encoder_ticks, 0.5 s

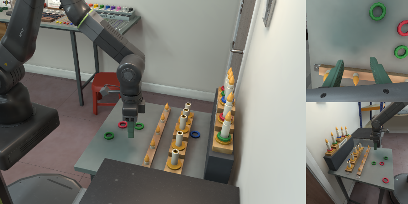R joints 76 40 89 0 50 -6, 115 -491 91, 0 -1 -100, 94 35 0, 51. Torso joints 420. Base. Camera -545 -816 680, 78 30 -54, 38 -93 4
2912,2505,3061,2046,2620,1977,51,420,0,0,2048

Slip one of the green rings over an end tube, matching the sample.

2841,2451,3259,2046,2479,1970,51,420,0,0,2048
